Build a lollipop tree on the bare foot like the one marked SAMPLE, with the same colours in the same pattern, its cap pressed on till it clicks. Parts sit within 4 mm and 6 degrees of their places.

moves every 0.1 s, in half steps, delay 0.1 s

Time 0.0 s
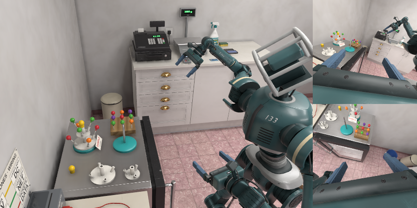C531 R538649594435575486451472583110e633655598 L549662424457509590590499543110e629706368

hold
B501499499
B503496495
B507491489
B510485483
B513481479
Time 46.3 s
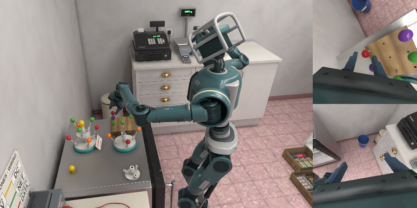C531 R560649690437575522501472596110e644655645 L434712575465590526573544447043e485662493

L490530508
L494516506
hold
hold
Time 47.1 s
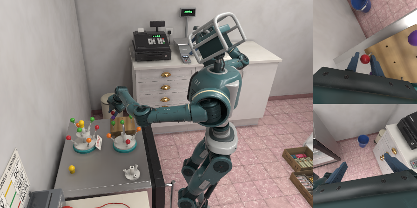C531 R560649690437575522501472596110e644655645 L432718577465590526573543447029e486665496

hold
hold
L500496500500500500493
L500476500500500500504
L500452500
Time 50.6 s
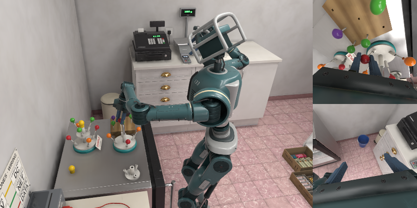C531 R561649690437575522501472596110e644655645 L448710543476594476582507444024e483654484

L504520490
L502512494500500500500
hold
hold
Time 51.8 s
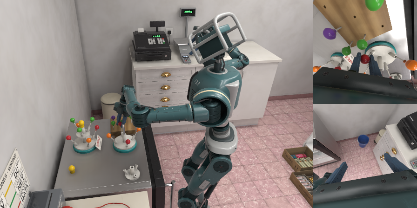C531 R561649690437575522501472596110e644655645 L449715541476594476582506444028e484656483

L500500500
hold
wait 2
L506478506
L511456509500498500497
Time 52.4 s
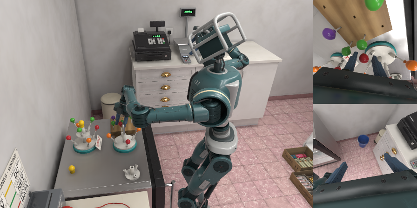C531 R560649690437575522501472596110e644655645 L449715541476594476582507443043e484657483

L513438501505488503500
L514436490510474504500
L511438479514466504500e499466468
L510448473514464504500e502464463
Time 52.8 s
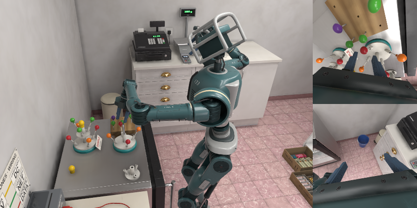C531 R560649690437575522501472596110e644655645 L452704541476594477587510451043e483652481

L509456468514464504500
L511464464514462504500e505476458
L512476458514462504500e509474449
L513484454515464507500e511482445
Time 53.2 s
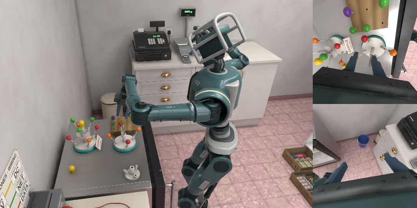C531 R560649690437575522501472596110e644655645 L454694535479596481596517477040e484646473

L516492449515464507500
L517496447516462505500
L517502444514462504500
L515502443514464504500
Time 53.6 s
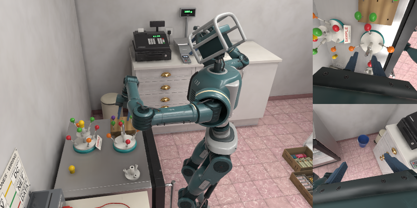C531 R560649690437575522501472596110e644655645 L457692525478597486597523505040e487644460

L515500443514464504500
L518500442514462504500
L517500444513462506500
L517502444513464506500
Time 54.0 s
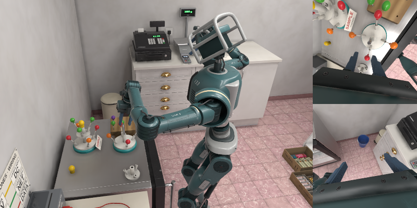C531 R560649690437575522501472596110e644655645 L461692513478597490591524533040e493646446

L515502443516464505500
L515506443516464505500
L515510446514464504500
L514516448513464506500
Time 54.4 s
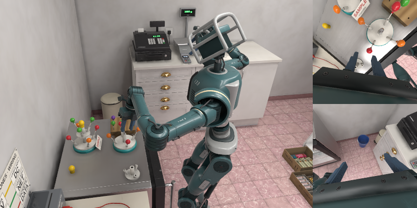C531 R560649690437575522501472596110e644655645 L464693501476597495578523558040e502648434

L513520449513462506500
L513526449514462504500
L512526451516464505500
L513528449515464507500
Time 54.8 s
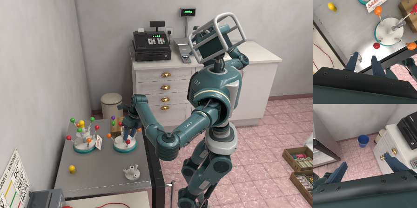C531 R560649690437575522501472596110e644655645 L467697491473596497558519579040e512650424

L513528449515464507500
L515530450514464504500
L512530451514464504500
L512528451514464504500
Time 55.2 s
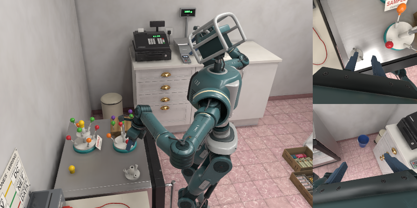C531 R560649690437575522501472596110e644655645 L470703480469595500535511593040e525651416

L513526454513466506500
L512524458511468505500
L509518468510476504500
L505512477507484504500
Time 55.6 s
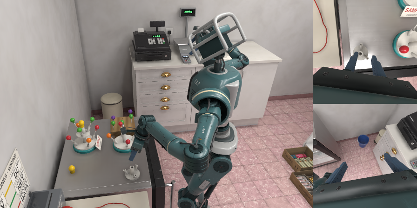C531 R561649690437575522501472596110e644655645 L473708471466594501510503599040e537650411

L503506488503492502500
hold
hold
hold
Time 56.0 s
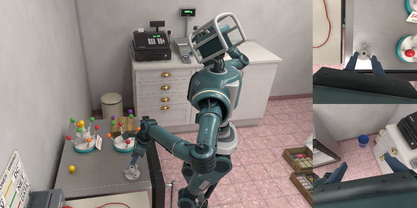C531 R560649690437575522501472596110e644655645 L474710468464593501503500600040e541649409

hold
L500524500
L500550500
L497564501
L494562501
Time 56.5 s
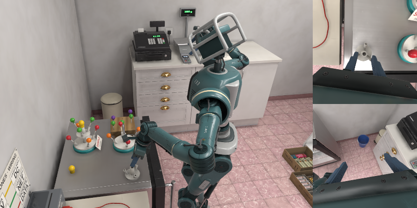C531 R561649690437575522501472596110e644655645 L474715468464593501503500600040e540650410

L493554500
L490542501
L493524500
hold
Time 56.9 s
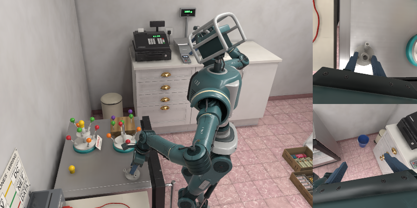C531 R560649690437575522501472596110e644655645 L472726468464593501503500600040e536652411

hold
L500498500500500500474
hold
L500500500
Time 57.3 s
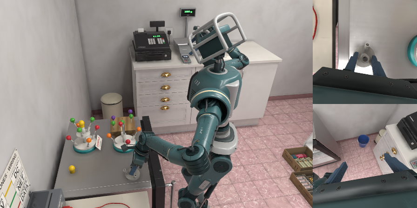C531 R561649690437575522501472596110e644655645 L472727468464593501503500600038e536653411

hold
hold
hold
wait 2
L500480500
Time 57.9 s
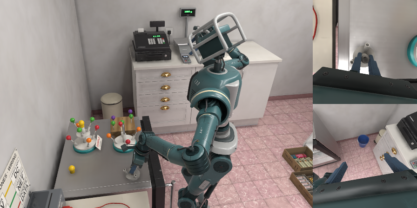C531 R560649690437575522501472596110e644655645 L472727468464593501503500600020e536653411

L498456506
L493432522500504500500
L490418541500506500500
L486412555500508500500
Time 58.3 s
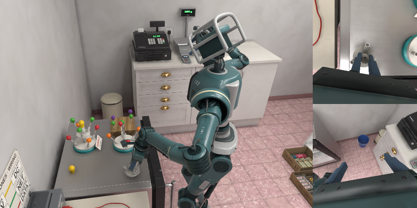C531 R561649690437575522501472596110e644655645 L471719470464593502504500600020e536652411

L484412563500508500500
L484416570500508500500e432494533
L482422576500508500500e424488542
L480432584500508500500
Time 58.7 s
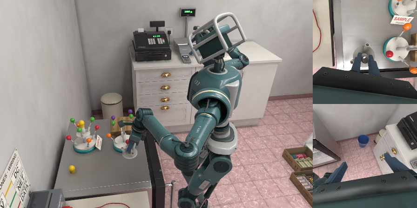C531 R560649690437575522501472596110e644655645 L468701482464593503509500600020e525651415

L478444590501508498500
L479458589500508500500
L479468581500508500500
L485480564500506500500
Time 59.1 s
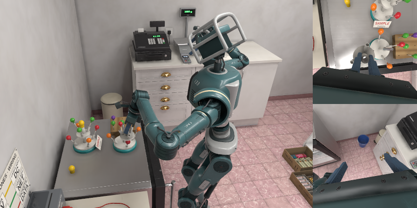C531 R560649690437575522501472596110e644655645 L464689500465594505515500599020e508649427

L491488544
L495494523502502501500
hold
hold
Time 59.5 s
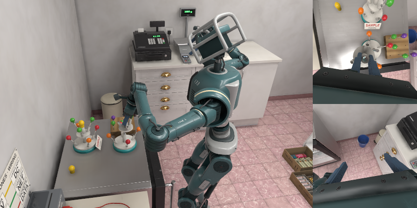C531 R560649690437575522501472596110e644655645 L461686510465594506518500598020e501648435

hold
hold
L494500517
L487500535
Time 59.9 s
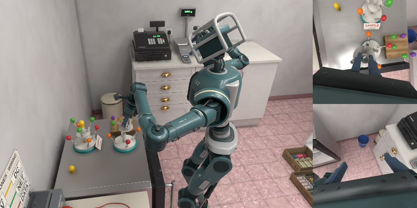C531 R560649690437575522501472596110e644655645 L461686510465594507518500598020e501649435

L480502554
L479502560499500502500e466490557
L483512549
L489520529
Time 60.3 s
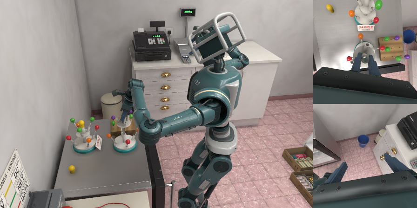C531 R560649690437575522501472596110e644655645 L457686521465593506518501598020e494648444

L496526510
L499522502
L502520501
L500516500
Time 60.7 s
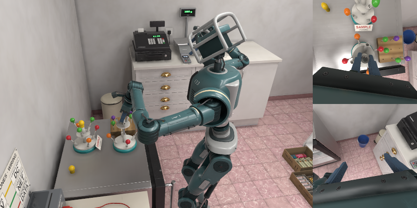C531 R560649690437575522501472596110e644655645 L456691523465593506518500598020e493649447

hold
L500504500
hold
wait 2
L500520500
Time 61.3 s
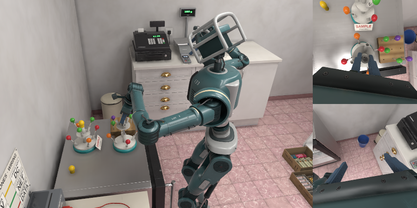C531 R560649690437575522501472596110e644655645 L456693523465593506518500598020e493651447

L500542500
L500554500
L501552498
L501542498
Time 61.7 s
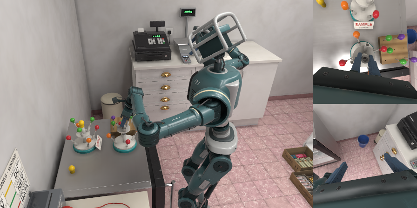C531 R560649690437575522501472596110e644655645 L456700523465593506518500598020e493654447

L498530499
L498514499
L500506500
hold
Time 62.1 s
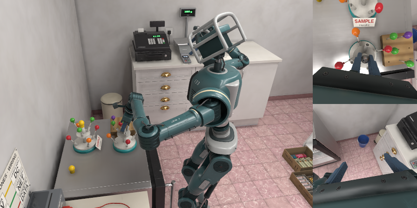C531 R561649690437575522501472596110e644655645 L456706523465593506518500598020e494657447

hold
L500502500500500500514
hold
hold
hold
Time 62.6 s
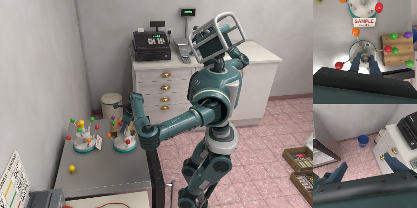C531 R560649690437575522501472596110e644655645 L456707523465593506519500598029e494657447

hold
hold
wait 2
L506478499
L513456499498502499508
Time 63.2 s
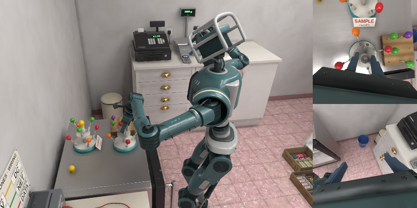C531 R560649690437575522501472596110e644655645 L456706523465593506518500598034e494657447

L513442501496510500500
L510442506492522502500
L504456512489532502500
L499472516489536502500
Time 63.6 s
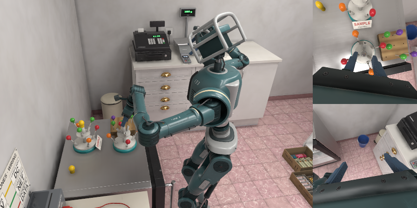C531 R560649690437575522501472596110e644655645 L458695524464593506529504596042e493652447

L496484521486536503500
L497490524486536503500
L496496526486538503500
L494498527488538504500
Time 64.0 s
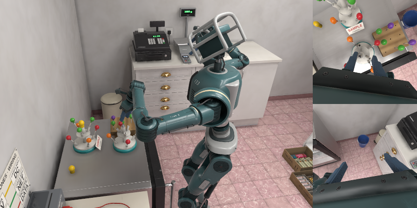C531 R560649690437575522501472596110e644655645 L458692528465593507553514584042e491649450

Re499500502 L494500527488536504500e491486522
L494500527486536503500
L494500527486536503500
L494502527487536501500
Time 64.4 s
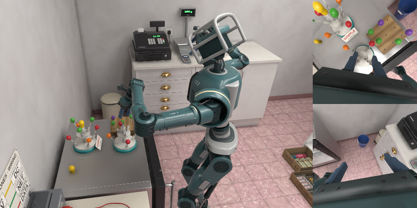C531 R561649690437575522501472596110e644655645 L457692534464593507572523565042e489647455

L496504526489536502500
L496506526488538504500
L497510524488538504500
L496516521486536503500
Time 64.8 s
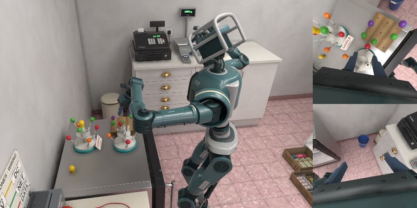C531 R560649690437575522501472596110e644655645 L455693539465593508586529541042e487646460

L495520518486536503500
L496522517488536504500
L496522517488536504500
L498522518486538503500
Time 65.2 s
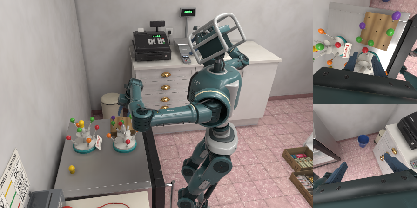C531 R560649690437575522501472596110e644655645 L455697543465593509593534515042e486647464

L498522518487538501500
L496524517487536501500
L498524515488536504500
L496522517488536504500
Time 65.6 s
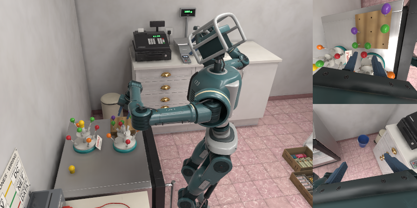C531 R560649690437575522501472596110e644655645 L454702547466594509593535486042e485648467

L498520515489534502500
L498518515489530502500
L498514511492524502500
L498510506494516501500
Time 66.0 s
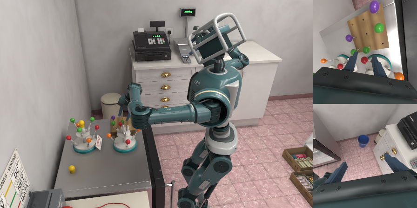C531 R560649690437575522501472596110e644655645 L453706550466594510586535462042e484649470

L501506503497508501500
hold
hold
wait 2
L496514502
